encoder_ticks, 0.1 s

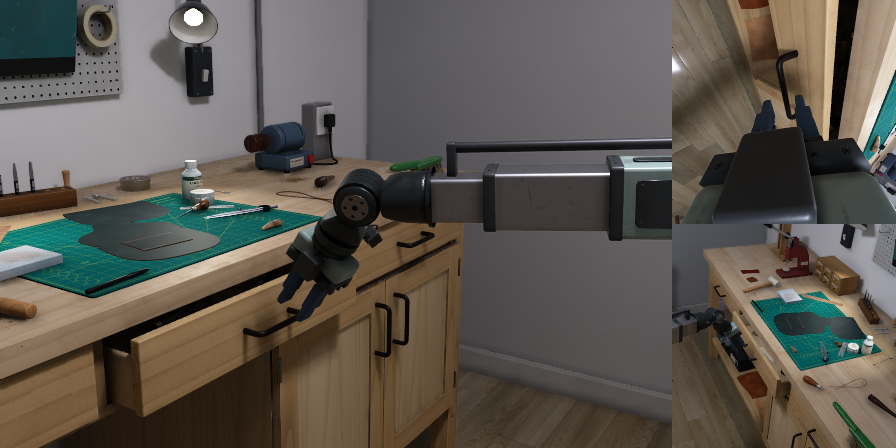R joints 53 87 136 54 -12 -56 -67, 504 -659 84, 17 -51 -84, 27 -80 54, 31. Camera 1133 277 497, -58 -77 -25, -80 60 0
2647,3033,136,54,1907,1411,1284,31

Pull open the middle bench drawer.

2649,3021,140,58,1907,1423,1285,31
